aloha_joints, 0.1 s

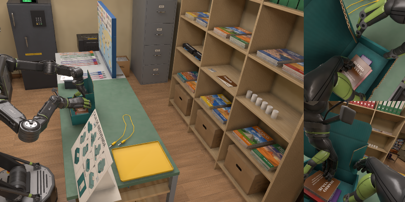R joints 67 55 -83 125 14 -52 96, 507 -109 972, 35 41 -84, 92 -1 38, 79, tips 15 -1 125, 21 91 126, 4 94 126, -13 95 121, -27 95 107. L joints 72 14 -69 77 69 -89 40, 495 0 930, -48 3 -88, -82 34 46, 80, tips 15 1 124, 21 -94 125, 4 -95 125, -13 -94 122, -28 -96 107. Torso joints 427. Base. Camera 373 -1543 1899, 34 78 -52, 93 -36 7
[1.256, 0.248, -1.201, 1.350, 1.209, -1.559, 0.705, 0.84, 0.015, 0.001, 0.124, 0.021, -0.094, 0.125, 0.004, -0.095, 0.125, -0.013, -0.094, 0.122, -0.028, -0.096, 0.107, 1.166, 0.958, -1.448, 2.174, 0.249, -0.908, 1.679, 0.82, 0.015, -0.001, 0.125, 0.021, 0.091, 0.126, 0.004, 0.094, 0.126, -0.013, 0.095, 0.121, -0.027, 0.095, 0.107, 0.427, 0.000, 0.000, 0.000]

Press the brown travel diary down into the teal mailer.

[1.243, 0.241, -1.205, 1.321, 1.220, -1.556, 0.686, 0.89, 0.015, 0.001, 0.125, 0.021, -0.095, 0.125, 0.005, -0.104, 0.125, -0.014, -0.106, 0.120, -0.028, -0.096, 0.107, 1.178, 0.807, -1.465, 2.140, 0.147, -1.141, 1.654, 0.83, 0.015, -0.001, 0.125, 0.022, 0.094, 0.126, 0.004, 0.094, 0.125, -0.013, 0.095, 0.121, -0.027, 0.095, 0.107, 0.427, 0.000, 0.000, 0.000]
